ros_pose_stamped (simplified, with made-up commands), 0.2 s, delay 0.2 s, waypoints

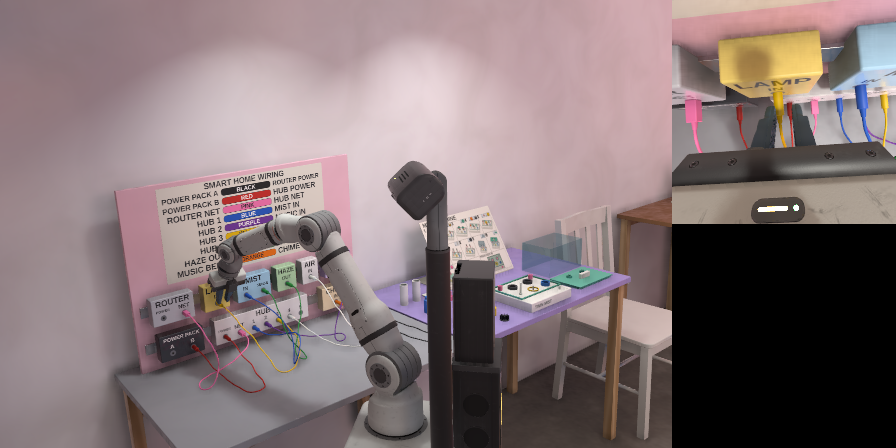R 681 -315 967, 39 -32 -86, -63 -77 0, 18. Base. Camera -231 1455 1691, 27 -93 -25, -96 -26 -6
pose: {position: {x: 0.6807, y: -0.3149, z: 0.9666}, orientation: {x: 0.908, y: -0.324, z: 0.249, w: 0.089}}
gripper: {position: 0.0185}
base: {forward: 0.0000, left: 0.0000, turn_left: 0.000}

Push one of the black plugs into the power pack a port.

pose: {position: {x: 0.5787, y: -0.3358, z: 0.9963}, orientation: {x: 0.910, y: -0.321, z: 0.247, w: 0.087}}
base: {forward: 0.0006, left: 0.0000, turn_left: 0.000}
